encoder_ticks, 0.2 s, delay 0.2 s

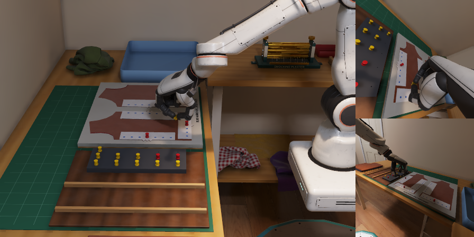R joints -2 0 123 -62 46 47, 563 -88 79, -12 -24 -96, 88 -47 0, 0, tips 24 52 154, 26 79 156, 9 63 91, -15 60 82, -31 59 74. Torso joints 347. Base. Camera 562 1293 785, 0 -89 -46, -100 0 1
2022,2053,3444,1347,2574,2586,0,24,52,154,26,79,156,9,63,91,-15,60,82,-31,59,74,347,0,0,2048

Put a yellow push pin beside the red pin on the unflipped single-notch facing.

1961,2097,3403,1263,2776,2643,0,24,55,153,27,77,154,9,63,92,-15,59,82,-30,58,75,347,0,0,2048
